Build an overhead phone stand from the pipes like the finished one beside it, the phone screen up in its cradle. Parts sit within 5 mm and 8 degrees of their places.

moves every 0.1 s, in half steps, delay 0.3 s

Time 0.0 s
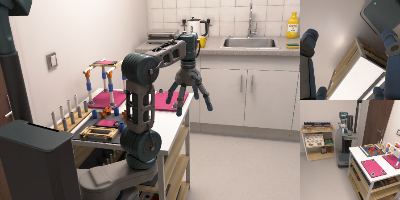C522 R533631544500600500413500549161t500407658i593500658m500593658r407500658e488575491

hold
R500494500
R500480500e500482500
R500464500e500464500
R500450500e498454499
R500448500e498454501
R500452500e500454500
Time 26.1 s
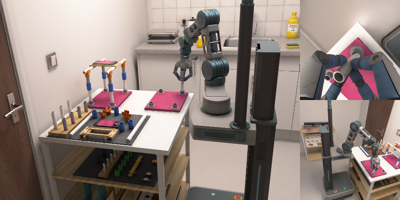C522 R544668733491598519471516405011t500475658i513500652m500505647r487500654e573563666

hold
R500502500
R500490500
R498474499m500487492r523500485
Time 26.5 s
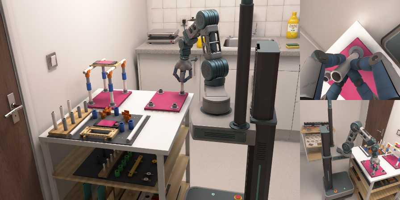C522 R544670732492598518472515405011t500475658i513500653m500505648r487500653e573563667

R498456499
R500456500
R500466500
R500480500m500486491
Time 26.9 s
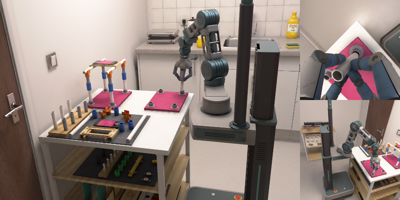C522 R544664732492598518472515405011t500475658i513500653m500505648r487500654e574563664

hold
hold
hold
hold
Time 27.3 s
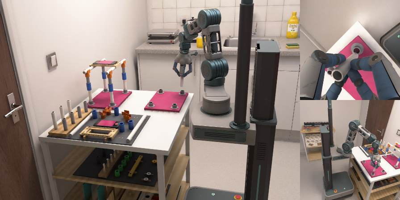C522 R544660732492598518472515405011t500475658i513500653m500505648r487500654e574562662

R499506498505500497500
R498516493512500495500
R495524486517500490500
R494528484520500487500
R493526486517500490500
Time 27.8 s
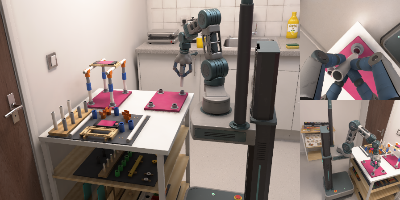C522 R544661732493598520472517406011t500475658i513500653m500505648r487500654e574562661

R496524491510500492500
R501524496505500497500i477501485m500485490r523501485
R500528500
R500532500
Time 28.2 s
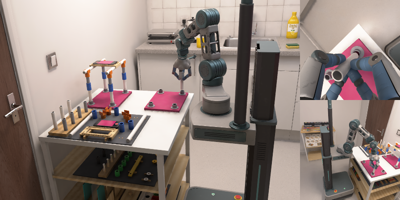C522 R543666729499595532474531408011t500475658i513500653m500505648r487500654e571561658

R500532500
R498520499
hold
hold
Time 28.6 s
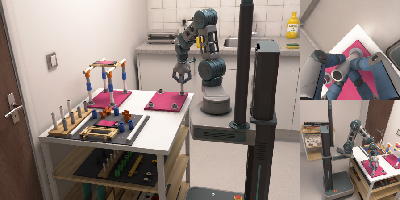C522 R543672729500594533474532409011t500475658i513500653m500505648r487500654e568562662

Rt500520491i483501490m500489493r517501490
Rt500507498i494500497m500496498r506500497
R500502500t500499500i501500500m500501500r499500500
Rt500497499i503500500m500503500r497500500
Rt500496499i505500500m500505501r495500500
Rt500486499i521500503m500526507r479500502
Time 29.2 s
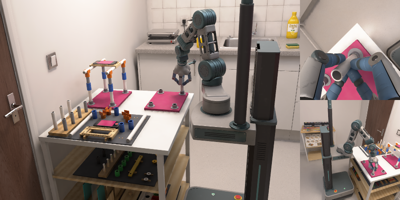C522 R543673729500594534474532409013t500473659i514500653m500505648r486500654e568562662

Rt500487499i522500503m500529508r478500503
Rt500493500i517500503r483500503
Rt500500499m500512503
Rt500502500m500505502
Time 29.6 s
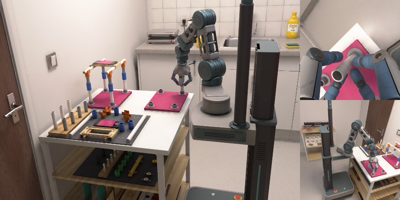C522 R543674729500594533474532409044t500461658i530500656m500524654r470500656e568562662

Rt500502500m500503501
Rm500502501
R500498500
R500496500
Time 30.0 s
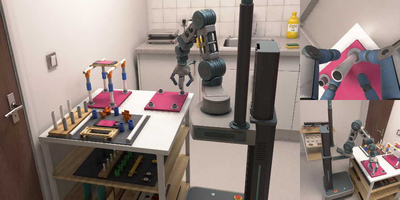C522 R543674729500594533474532409056t500462658i537500657m500537657r463500657e568562662

R500492500
R500478500
R499460498
R494436492
R484424481500498500500t500505500i496500500m500495500r505500500
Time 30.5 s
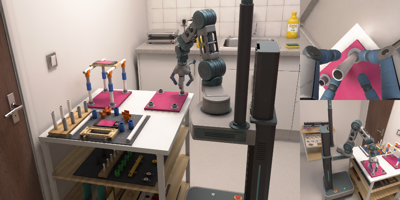C522 R543672729500594533474532409057t500462658i537500657m500538657r462500657e569562661

R461448453498492501500
R439480426497488503500t500505500m500495500r505500500e516498461
R428498413497486505500t500505500i496500501m500495500r505500500
R428500411497486505500t500505500i496500501m500495500r505500500
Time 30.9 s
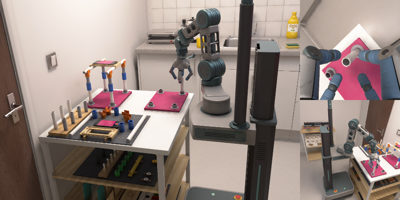C522 R541659726499594534475532409052t500464658i536500657m500536657r464500658e573560651

R428498413497484505500i496500500
R427498415497484505500t500505498i494500498m500494498r507500498e511502497
R427500415497486505500t500501500i498500500m500499500r501500500e509498515
R425500416497486505500t500499500r499500500e496498522
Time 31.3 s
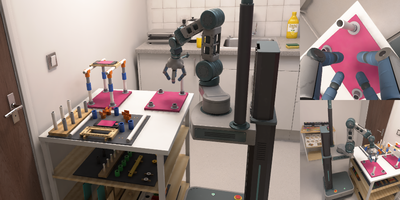C522 R526658708493595531484530406040t500471658i531500658m500530657r470500658e576561644

R417500421497484505500m500502501e479498517
R411498427497484505500
R407498436498484506500
R401498445498484508500
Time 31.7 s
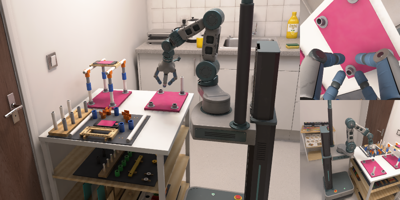C522 R510658690486595529493528404037t500472657i528500657m500528657r472500657e575560648

R398498455498484508500
R396498463498484506500
R392498470500484506500
R388498477500484508500
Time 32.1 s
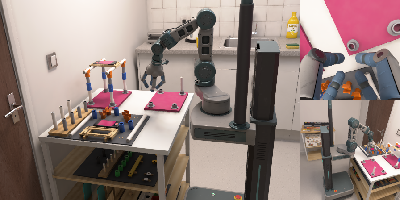C522 R489657676479594526503527404038t500471657i529500658m500528657r471500657e562560648

R389498483500486508500
R388498487502486509500
R388498487502486509500
R388498487502486509500
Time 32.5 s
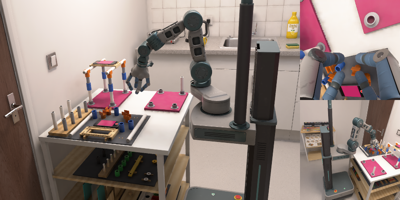C522 R466657670472593522513527404038t500471657i529500658m500528657r471500657e544562647

R388498487502486507500
R388498487502486507500
R388498487502486509500
R390498488504486509500
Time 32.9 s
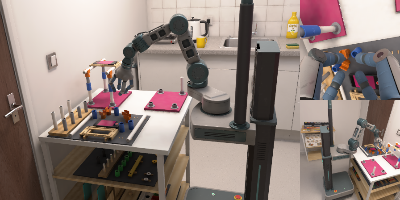C522 R442657666466592520521528406038t500471657i529500658m500528657r471500657e526567645

R390498488504486509500
R388498487504486509500
R387496489504486509500
R387496489504486509500
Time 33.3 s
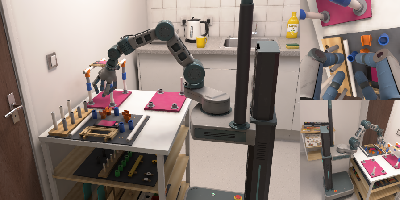C522 R418656663460590517530531410038t500471657i529500658m500528657r471500657e509574643

R393498489504488509500
R402498489504488509500
R425498493502490507500
R449498497502494507500
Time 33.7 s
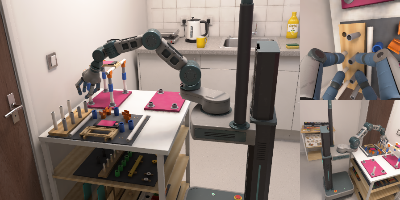C522 R394656660453587515537534414038t500471657i529500658m500528657r471500657e492586640

R475498502
hold
hold
hold
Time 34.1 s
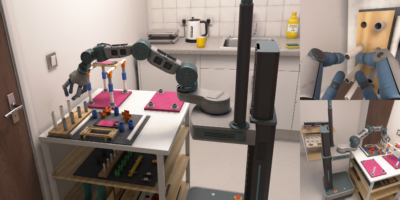C522 R379656658449585513541537416038t500471657i529500658m500528657r471500657e483594638

hold
R491514504498502499500
R480532507498504499500
R475552508498504501500
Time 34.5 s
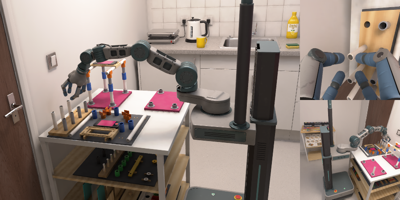C522 R379656658449585513540538416038t500471657i529500658m500528657r471500657e484594638

R480558507498504501500t500505500i494500500m500494500r505500500
R490552508t500511500i488500500m500488500r511500500
R496542501t500511500r511500500
R498522499t500505498i491500496m500492497r508500497
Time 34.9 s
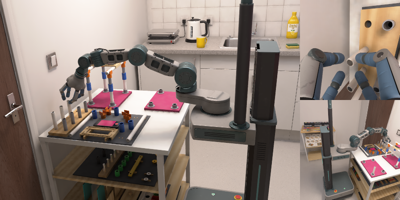C522 R375665659449585513538536415037t500472657i528500658m500528657r472500657e479602638

R502508501t500501500i499500500m500499500r501500500
Rt500508496i488500494m500488494r512500494
Rt500516493i477500488m500478488r523500488
Rt500522488i468500480m500469480r532500480
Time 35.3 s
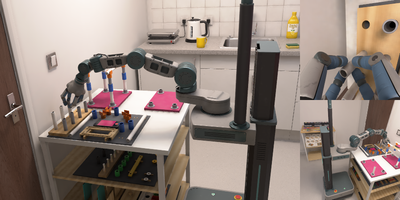C522 R374671660449585513537536415019t500480657i519500657m500518657r480500657e478604639

Rt500520488i470500481m500470481r530500481
R498498499t500518490i472500483m500473483r528500483
R496482499t500517490i473500484m500474484r527500483
R496460501i474500484e504496501
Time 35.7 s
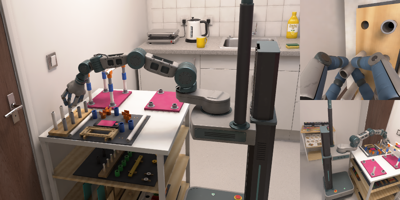C522 R375671660449585513538536415015t500483656i516500656m500517656r482500657e478604639

R498434501499502502500r526500484
R504420501498506499500t500517491m500475485
R533422498495508495500m500474484
R566430499496508493500t500516491i473500483m500473483r526500484
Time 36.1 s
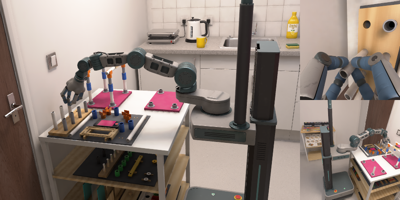C522 R374663660449585513537536414013t500484655i516500656m500516656r483500656e478603638

R597446507496510493500
R611466504494510492500
R614480501494510492500
R615486501496508493500
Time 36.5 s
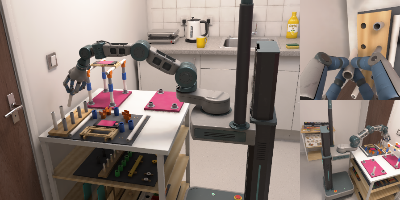C522 R387649660453587514533532411013t500484655i516500656m500516656r483500656e488588639

R617488504496508493500
R617490510496510493500
R615490518494510492500
R613490525494510490500e590470521
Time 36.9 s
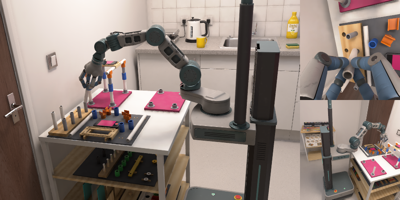C522 R411645661458589514528528408013t500484655i516500656m500516656r483500656e508573642

R610488537496510491500
R605488548496508491500
R598488559496508493500
R594490568496510493500
